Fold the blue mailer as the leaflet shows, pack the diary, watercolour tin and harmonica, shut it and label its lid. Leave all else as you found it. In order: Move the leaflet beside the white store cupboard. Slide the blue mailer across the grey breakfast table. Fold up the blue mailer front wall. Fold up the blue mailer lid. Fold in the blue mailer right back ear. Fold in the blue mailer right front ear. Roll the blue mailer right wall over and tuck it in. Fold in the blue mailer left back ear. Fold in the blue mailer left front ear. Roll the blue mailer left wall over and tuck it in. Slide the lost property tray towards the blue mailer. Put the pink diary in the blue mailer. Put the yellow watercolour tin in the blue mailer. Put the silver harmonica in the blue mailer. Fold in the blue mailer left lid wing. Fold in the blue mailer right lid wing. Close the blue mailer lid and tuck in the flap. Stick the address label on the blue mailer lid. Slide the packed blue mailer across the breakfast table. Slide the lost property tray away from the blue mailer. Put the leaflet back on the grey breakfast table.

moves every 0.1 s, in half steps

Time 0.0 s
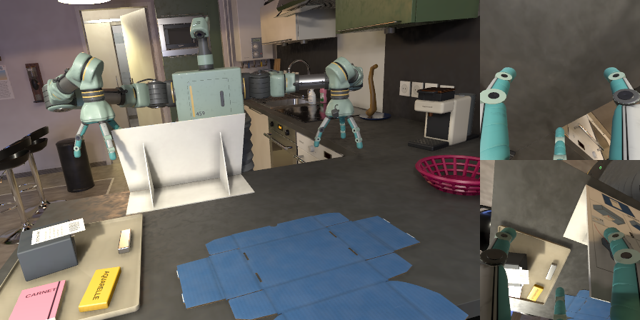C517 R389556493500600500599500511142t500418647i571541647m429541647e339517539 L577576539500600500401500489142t500582647i571459647m429459647e604529603

R498498502t500501500i499500500m501500500 L498498502t500499500i499501500m501501500
R480496500t500505500i495498500m504498500 L475486497500490500500t500491500i492505500m508505500
R448492495 L436466489500474500500t500488500i490506500m510506500
R425488485498498500500t500504500i496497500m503498500 L404450481500460500500t500489500i490505500m510505500
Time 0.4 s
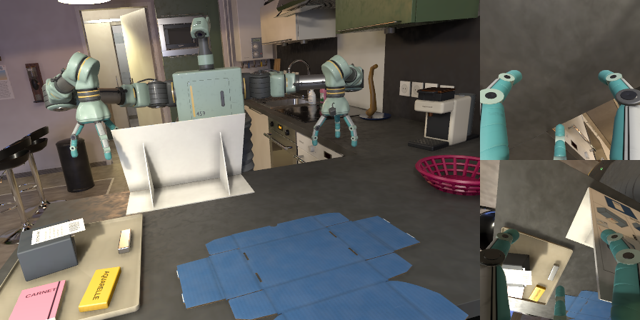C517 R384555493500600500599500511138t500423647i566539647m433539647e338517541 L571573538500600500402500480127t500572647i562464647m438464647e603529600

R421488474494496499500t500504501i494496502m506496502 L387442479500454500500t500492500i491505500m509505500
R445490450486490501500t500515503i480488504m520488504 L386442481500454500500t500494500i490506500m510506500
R479494421478482501500t500503501i494497501m505497501 L388442481500454500500t500495500i490506500m510506500
R511498396470472502500t500510501i485491501m514492501 L390442480500454500500t500495500i491506500m509506500e456476389
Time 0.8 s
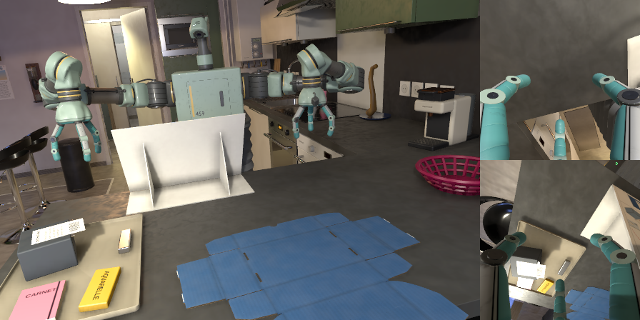C517 R376554482500600491598501518114t500431649i554532649m445532650e336516543 L550562534500600500412500453104t500563647i550471647m449471647e599528582

R528498382464468501500t500492498i511506497m489506497 L391444478500452500500t500493500i490506500m510506500e448464388
R532498377462468502500i512507497 L390442480500452500500t500492500i490506500m510506500e443458393
R532498377459468500500t500492498 L390442480500452500500t500492500i490505500m510505500e434452397
R532500379459468500500 L388442482500454502500t500491500i490506500m510506500e429446406
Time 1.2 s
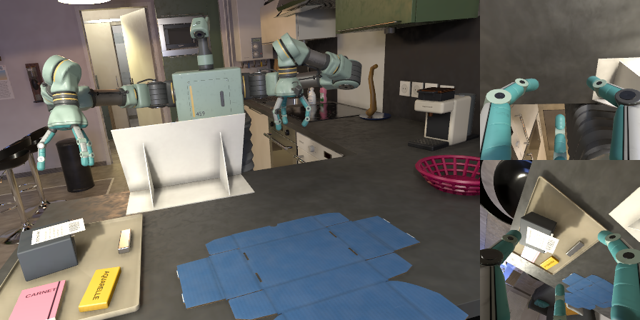C517 R381554459503595469593508537132t500425647i564537647m436537647e343518535 L531553530501600500429500430080t500554647i539478647m461478647e589521563

R532498379459468500500 L388442481500454502500t500491500i490506500m510506500e422446410
R532498377459468500500 L388442481500452502500t500492500i495503500m505503500e415446416
R532500377459468500500 L390444480500452500500t500488500i496502500m505502500
R531502375459468500500 L392444480500452500500t500488500e405450428
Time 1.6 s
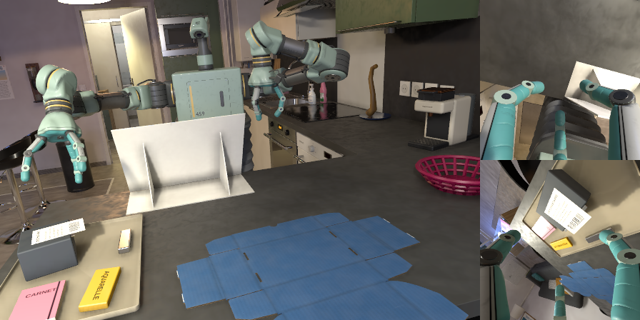C517 R386555436511585449584519551134t500425647i565538647m435537647e350524528 L510543526501600501452501412060t500541647i532482647m469482647e574511547

R534500377460468502500 L392444482500454500500t500496499i491505498m509505498e401452435
R532498377460468502500 L392442482498454500500t500487495i480512492m520512492e401450445
R532498379461468500500 L392446484498454500500t500498500i501500500m499500500e399446456
R525498405467476501500 L394448481498454502500i507496502
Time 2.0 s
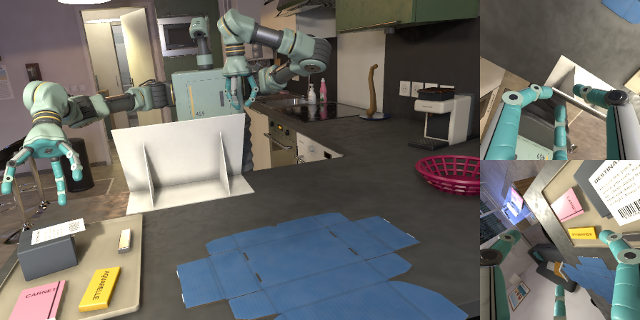C517 R392555413523572435572533561134t500425647i565538647m435537647e363528520 L491533522501600500479500402040t500533645i523487645m478487644e556501537

R517500445480486500500 L394452481500454502500
L392468480500454502500m495497501
R504496501 L386490481500454500500
L384512481498456500500
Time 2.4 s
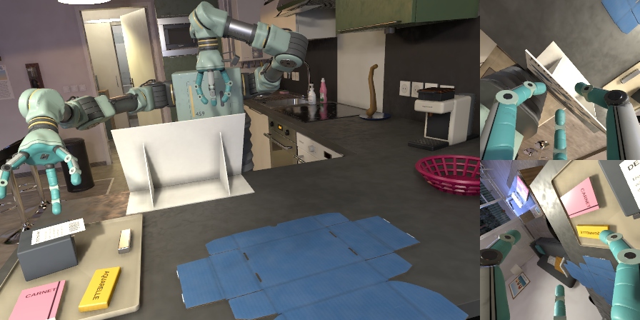C517 R393555408525568431570537562134t500425647i565538647m435537647e369529517 L470528518500600501508501400053t500535647i530483647m470483647e536495531

L383524479498460500500
L383528477498472500500
L385530477498484500500
L407524485
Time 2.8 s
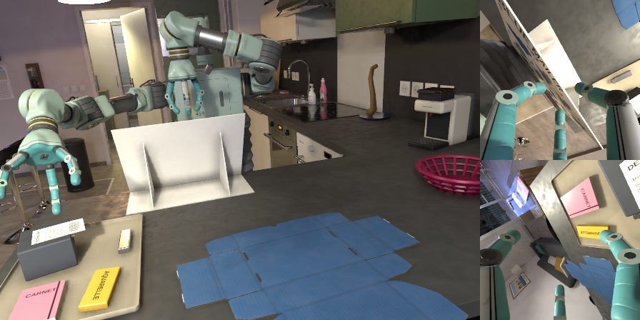C517 R393555408525568431570537562134t500425647i565538647m435537647e369529517 L449534513501600500524500403053t500535647i530483647m470483647e516498527

L447514493
hold
L503498504
L505496503500500502500
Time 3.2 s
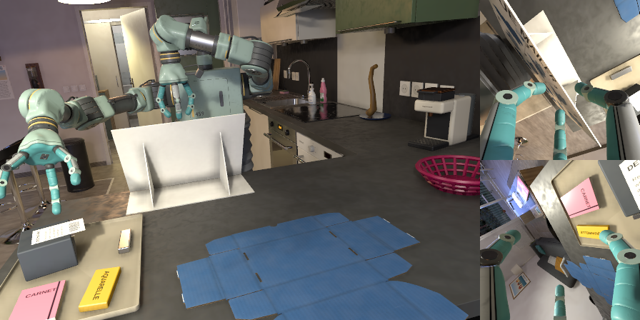C517 R393555408525568431570537562134t500425647i565538647m435537647e369529518 L444535513501600500524500403053t500535647i530483647m470483647e509499527

hold
hold
hold
hold
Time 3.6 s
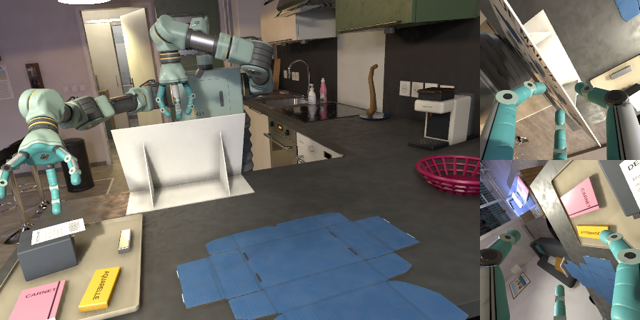C517 R393555408525568431570537562134t500425647i565538647m435537647e369529517 L444535513500600500524500403053t500535647i530483647m470483647e509499527

hold
R504494509 L505496505
R504492511 L506496507
hold
